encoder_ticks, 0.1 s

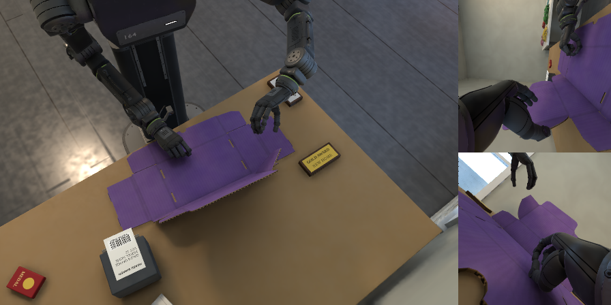R joints -32 -1 -20 113 -14 -2 3, 375 -33 12, 65 21 -73, 69 22 69, 0, tips 14 37 87, 18 46 88, 5 37 57, -9 35 51, -18 33 47. L joints 5 56 -15 118 103 -39 -96, 469 180 174, 68 -34 -65, 13 93 -35, 49, tips 13 -8 105, 18 -70 105, 3 -70 105, -11 -70 102, -23 -72 92. Torso joints 735. Base. Camera 903 -150 1038, -42 21 -88, 43 90 1
1679,2040,1825,3332,1891,2025,2079,0,14,37,87,18,46,88,5,37,57,-9,35,51,-18,33,47,2101,2684,1876,3387,3225,1602,959,49,13,-8,105,18,-70,105,3,-70,105,-11,-70,102,-23,-72,92,735,0,0,2048

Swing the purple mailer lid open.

1687,2038,1831,3303,1891,2053,2080,1,14,30,89,19,48,91,5,37,58,-9,35,51,-18,33,47,2105,2722,1862,3392,3206,1652,1118,49,13,-9,105,18,-69,106,3,-69,105,-11,-70,102,-23,-72,92,734,0,0,2048
